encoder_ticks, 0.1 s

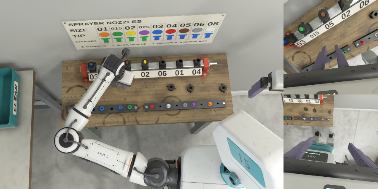R joints 152 22 -95 80 -34 116 -112, 300 -100 494, 0 0 -100, 0 -100 0, 128. L joints 100 77 -96 107 93 -93 14, 409 409 124, 1 0 -100, -27 -96 0, 30. Torso joints 386. Base. Camera 46 279 1399, 25 2 -97, 6 -100 -1
3773,2302,964,2953,1662,3362,775,128,3187,2926,959,3260,3109,990,2205,30,386,0,0,2048

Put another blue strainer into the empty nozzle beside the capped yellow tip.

3773,2302,964,2954,1662,3362,775,128,3167,3022,956,3301,3090,1000,2233,30,386,0,0,2048
